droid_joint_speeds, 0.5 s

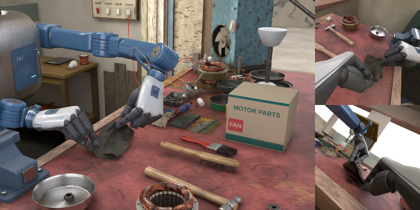R joints -43 92 23 132 -15 -35 104, 676 -387 910, 64 14 -75, 75 8 65, 0, tips 21 57 178, 23 76 179, 9 64 89, -14 61 79, -31 60 72. L joints 90 -14 -82 29 115 -83 -1, 742 -279 943, -65 -3 -76, -46 81 36, 0, tips 22 -53 177, 32 -70 178, 9 -64 89, -14 -61 79, -31 -59 72. Torso joints 240. Camera 1200 -1400 1452, -27 90 -34, 96 28 0

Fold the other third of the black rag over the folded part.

[0.07, 0.02, 0.00, -0.02, 0.24, 0.06, -0.17, 1.00, 0.000, 0.000, 0.000, 0.000, 0.000, 0.000, 0.000, 0.000, 0.000, 0.000, 0.000, 0.000, 0.000, 0.000, 0.000, -0.01, 0.15, -0.03, 0.34, -0.07, 0.17, 0.13, 1.00, 0.000, 0.000, 0.000, 0.000, 0.000, 0.000, 0.000, 0.000, 0.000, 0.000, 0.000, 0.000, 0.000, 0.000, 0.000, 0.000]
